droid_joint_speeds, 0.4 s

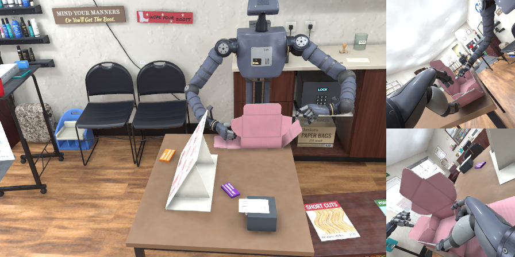R joints 11 40 -30 89 138 -34 -12, 517 -128 869, -5 100 -7, 100 4 -4, 63, tips 18 -9 123, 16 95 126, 6 43 75, -10 40 67, -22 39 60. L joints 41 52 -47 80 141 -69 -89, 515 189 928, 3 -65 -76, -4 75 -66, 48, tips 15 -15 124, 24 -78 126, 6 -78 125, -10 -40 66, -22 -39 60. Torso joints 689. Base. Camera 2164 -158 1828, -86 -12 -49, -10 99 -6

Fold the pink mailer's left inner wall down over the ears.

[0.00, 0.00, 0.00, 0.00, 0.00, 0.00, 0.00, 0.37, -0.003, 0.001, -0.001, 0.000, 0.000, 0.000, 0.000, 0.000, 0.000, 0.000, 0.000, 0.000, 0.000, 0.000, 0.000, 0.40, -0.26, -0.23, -0.17, -0.31, 0.20, 0.34, 0.50, 0.000, 0.000, 0.000, 0.000, 0.000, 0.000, 0.000, 0.000, 0.000, 0.000, 0.000, 0.000, 0.000, 0.000, 0.000, 0.001, 0.000, 0.000, 0.000]
